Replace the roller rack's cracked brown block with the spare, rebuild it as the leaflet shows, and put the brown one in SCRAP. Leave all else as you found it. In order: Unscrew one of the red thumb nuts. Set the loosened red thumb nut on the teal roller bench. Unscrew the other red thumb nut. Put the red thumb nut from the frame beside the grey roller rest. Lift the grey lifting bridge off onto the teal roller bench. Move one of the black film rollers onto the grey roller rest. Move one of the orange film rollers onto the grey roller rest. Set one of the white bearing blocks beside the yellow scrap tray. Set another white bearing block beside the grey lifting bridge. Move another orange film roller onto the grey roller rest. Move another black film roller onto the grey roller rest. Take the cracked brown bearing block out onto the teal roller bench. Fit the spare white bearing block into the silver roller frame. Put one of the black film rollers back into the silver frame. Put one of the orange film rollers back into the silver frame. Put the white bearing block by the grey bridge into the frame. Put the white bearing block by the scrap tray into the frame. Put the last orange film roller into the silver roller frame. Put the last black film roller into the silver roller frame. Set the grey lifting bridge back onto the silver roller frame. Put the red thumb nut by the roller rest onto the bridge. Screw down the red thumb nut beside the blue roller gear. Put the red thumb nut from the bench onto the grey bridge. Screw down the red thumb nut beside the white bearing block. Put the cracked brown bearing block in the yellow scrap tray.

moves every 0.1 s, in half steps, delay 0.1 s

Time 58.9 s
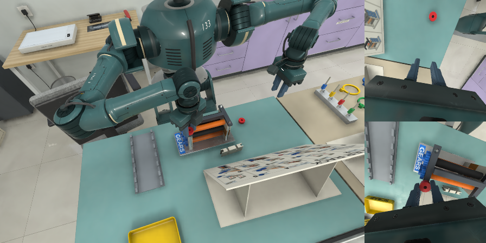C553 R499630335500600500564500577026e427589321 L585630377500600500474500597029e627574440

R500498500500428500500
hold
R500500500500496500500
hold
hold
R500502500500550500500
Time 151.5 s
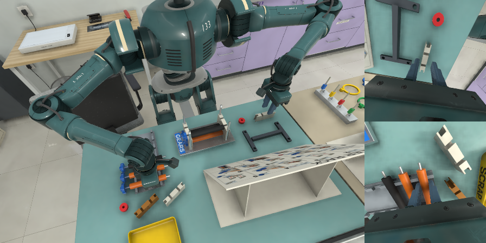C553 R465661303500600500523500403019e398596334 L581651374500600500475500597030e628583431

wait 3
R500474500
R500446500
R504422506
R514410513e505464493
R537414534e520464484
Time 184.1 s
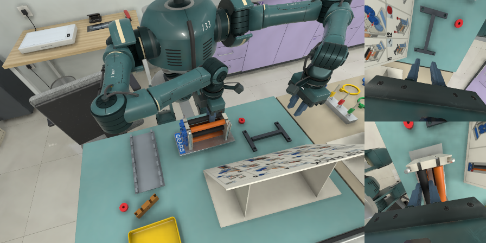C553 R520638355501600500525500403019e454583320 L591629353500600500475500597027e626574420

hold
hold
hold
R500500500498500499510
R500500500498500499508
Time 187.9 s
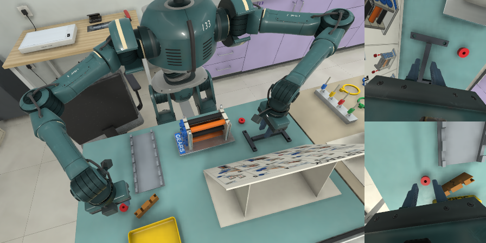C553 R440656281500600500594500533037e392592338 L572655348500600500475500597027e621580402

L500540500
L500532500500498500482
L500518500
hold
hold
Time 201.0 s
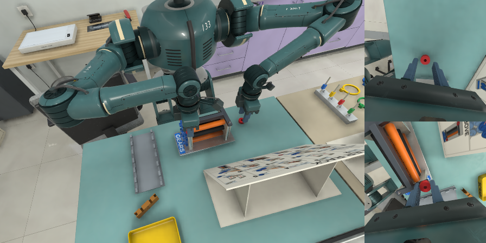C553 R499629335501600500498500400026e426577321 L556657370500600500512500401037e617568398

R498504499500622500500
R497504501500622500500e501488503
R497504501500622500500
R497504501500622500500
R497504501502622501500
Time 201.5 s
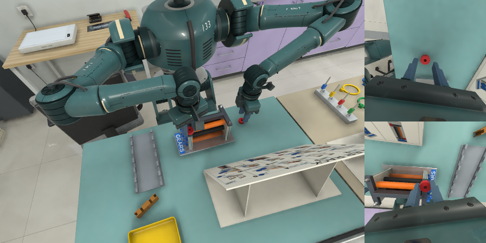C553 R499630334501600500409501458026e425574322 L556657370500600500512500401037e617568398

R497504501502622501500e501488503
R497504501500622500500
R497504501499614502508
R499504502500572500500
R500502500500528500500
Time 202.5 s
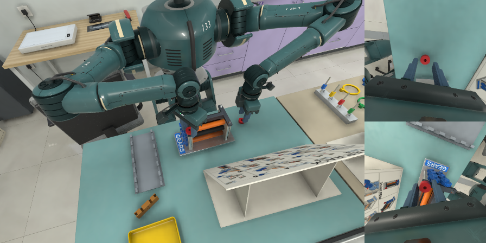C553 R499630335501600500427501568034e425571322 L556657370500600500512500401037e617568398

R502500501500382500500
R502500501500380500500
R500500500500378500500
R498500499500378500500
R500500500500380500500
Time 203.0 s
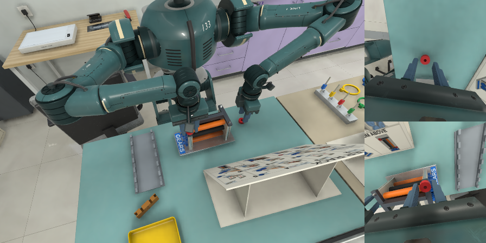C553 R499630335501600500406501466034e426574322 L556657370500600500512500401037e617568398

R500502500500380500500e498506499
R500500500500380500500
R500498500500380500500
R500500500500380500500
R500502500502378501500
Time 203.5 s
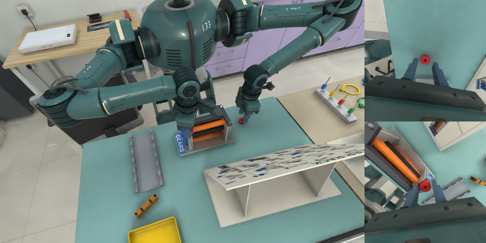C553 R499630335501600500489500401034e425577322 L556657370500600500512500401037e617568398

R500500500502378501500e504504499
R500500500500380500500
R500500500500380500500
R500500500500380500500
R502500501500380500500
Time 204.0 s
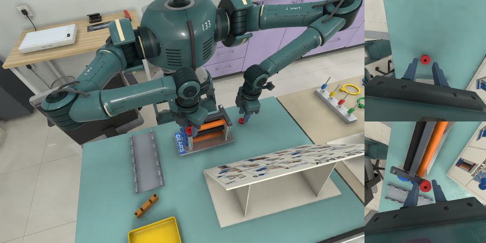C553 R499630335500600500585500447034e426579321 L556657370500600500512500401037e617568398

R500500500500378500500
R500500500500378500500e500504500
R500500500500380500500
R500500500500380500500
R500500500500378500500
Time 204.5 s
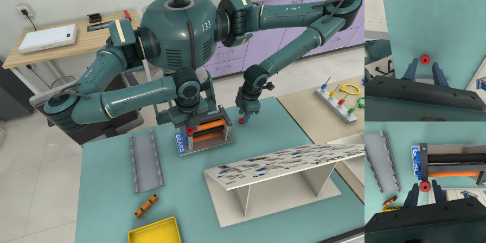C553 R499630335501600500585500552034e426581321 L556657370500600500512500401037e617568398

R500500500500378500500e500502500
R500500500500388500489
R500500500500430500500
R500500500500474500500
hold
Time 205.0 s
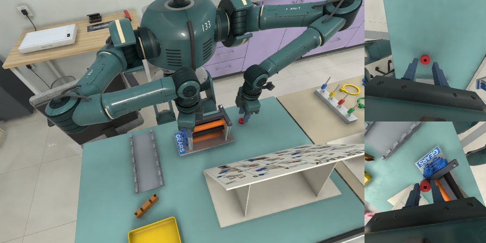C553 R499630335501600500514500599027e426583321 L556657370500600500512500401037e617568398

hold
hold
R499500502500550500500
R499500502500600500500
R499502502500618500500
R499502502500620500500e502490501
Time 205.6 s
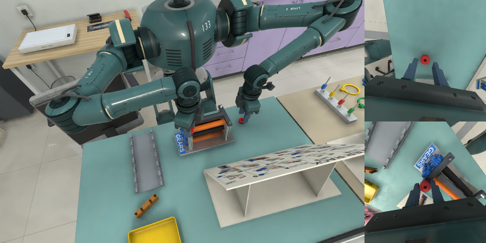C553 R499630335501600500547500588027e426583321 L556657370500600500512500401037e617568398

R499502502500620500500
R499502502500622500500
R499502502500622500500e502492501
R499502502500620500500
R499502502500620500500
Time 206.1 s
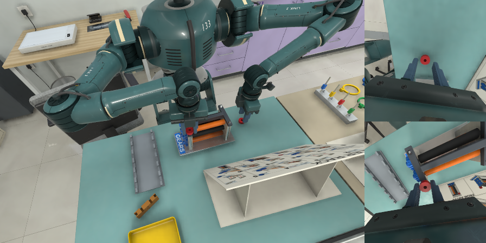C553 R499630335501600500600499496027e426580321 L556657370500600500512500401037e617568398

R499502502500622500500e497488501
R499502502500622500500
R499502502500620500500
R499502502500620500500
R499502502500620500500
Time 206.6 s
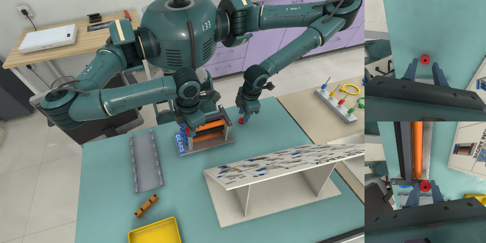C553 R499630335500600500541500409027e426578321 L556657370500600500512500401037e617568398

R499502502500622500500e497490501
R499502502500622500500
R499502502500620500500
R500502500498620499500
R499502502498622499500e501486503
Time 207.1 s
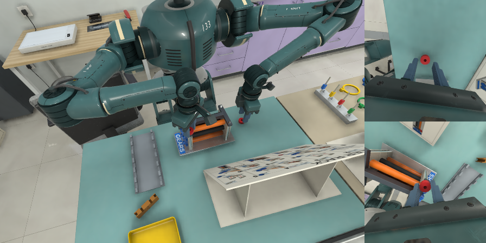C553 R499630335501600501436501423027e426576322 L556657370500600500512500401037e617568398

R499502502500622500500
R499502502500620500500
R499502502500620500500
R499502502502620501500e501486503
R499502502502612501510
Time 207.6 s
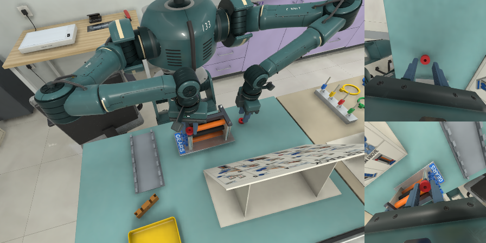C553 R499630335501600500403501524027e425573322 L556657370500600500512500401037e617568398

R499502502500572500507
hold
R501500498500504500500
hold
hold
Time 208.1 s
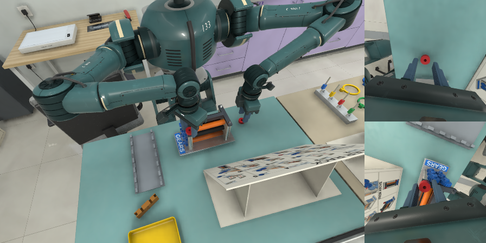C553 R499630335501600500429501571034e426571322 L556657370500600500512500401037e617568398

hold
R500500500500450500500
R500500500500400500500
R498500499500382500500
R500500500500380500500e503508499
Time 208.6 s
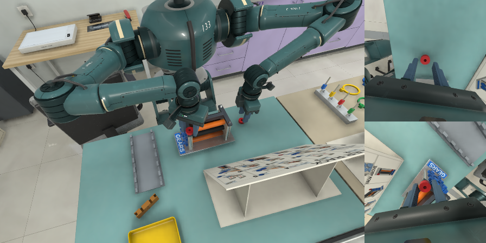C553 R499630335501600500405501531034e426573322 L556657370500600500512500401037e617568398

R500500500500380500500
R500500500500380500500
R500500500500378500500
R500500500500378500500
R500500500500380500500e498504499
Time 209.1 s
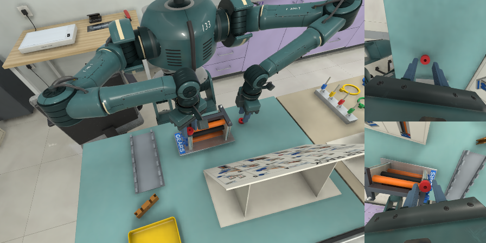C553 R499630335501600500430501428034e425576322 L556657370500600500512500401037e617568398

R500500500500380500500
R500500500500380500500
R500500500500378500500
R500500500500378500500
R500500500500380500500e500504500
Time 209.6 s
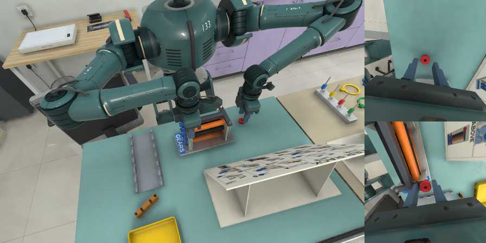C553 R499630335501600500534500406034e426578321 L556657370500600500512500401037e617568398

R500500500500380500500
R500500500500380500500
R500500500499380502500
R500500500499380502500
R500500500500378500500e500502500
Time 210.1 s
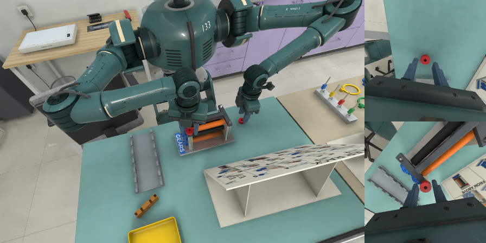C553 R499630335501600500599499488034e426580321 L556657370500600500512500401037e617568398

R500500500502378501500
R500500500500380500500
R502500501500380500500
R500500500500380500500
R500500500500388500489
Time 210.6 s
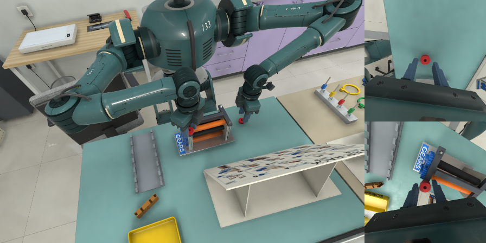C553 R499630335501600500554499584034e426582321 L556657370500600500512500401037e617568398

R500500500500428500500
hold
hold
R502500501500500500500
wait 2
R502500501500550500500e502488501
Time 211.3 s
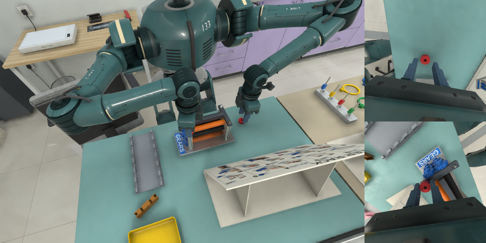C553 R499630335501600500514500599026e426584321 L556657370500600500512500401037e617568398

R502500501500600500500
R502500501500620500500
R502500501500622500500
R500500500500624500500
R500500500500622500500e497488501
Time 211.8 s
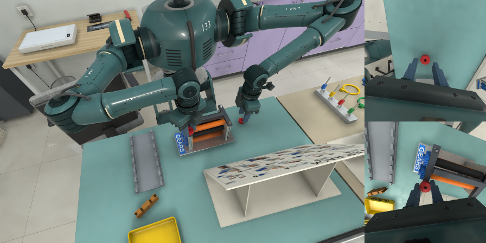C553 R499630335501600500580499560026e426582321 L556657370500600500512500401037e617568398

R500500500500622500500
R500500500500620500500
R500500500500620500500
R500500500500622500500
R500500500500622500500
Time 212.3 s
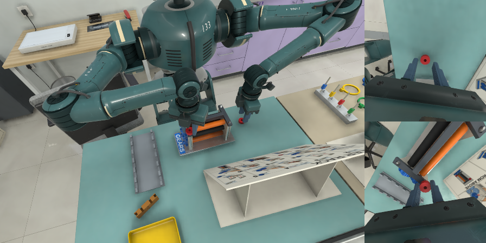C553 R499630335501600500589499454026e426580321 L556657370500600500512500401037e617569398

R500500500500620500500e497486501
R498500499500620500500
R497500501500622500500
R497500501500622500500
R497500501500620500500
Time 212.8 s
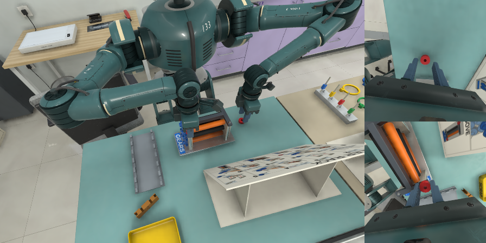C553 R499630335501600500497500400026e426578321 L556657370500600500512500401037e617569398

R497500501500620500500e499486502
R497500501500622500500
R499500502500622500500
R499500502502620501500
R499500502502620501500
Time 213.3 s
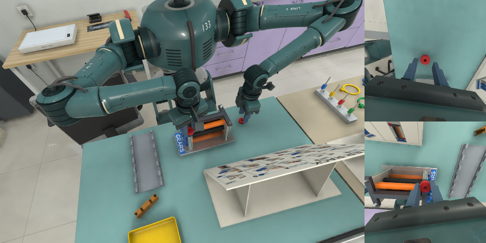C553 R499630334501600500409501459026e425575322 L556657370500600500512500401037e617568398

R499500502500620500500e501484503
R499500502500620500500
R499500502500614500508
R499500502500572500500
R500500500500526500500
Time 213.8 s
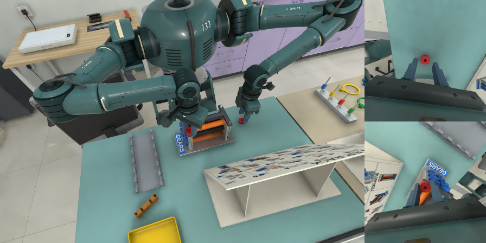C553 R499631335501600500422501562029e425572322 L556657370500600500512500401037e617568398

hold
hold
hold
R500500500500450500500
R500500500500400500500
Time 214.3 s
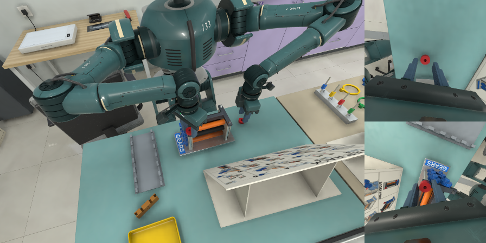C553 R499631335501600500427501568034e425572322 L556657370500600500512500401037e617568398

R500500500500380500500
R500500500500380500500e504506499
R500500500500380500500
R500500500500380500500
R500500500500380500500
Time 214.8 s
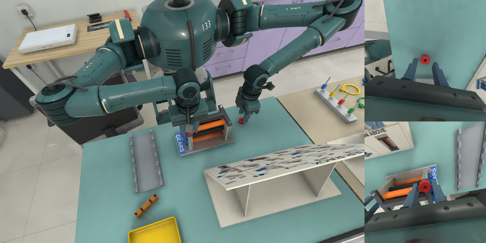C553 R499631335501600500406501466034e425575322 L556657370500600500512500401037e617568398

R500500500500378500500
R500500500500378500500e498504499
R500500500500380500500
R500500500500380500500
R500500500500380500500
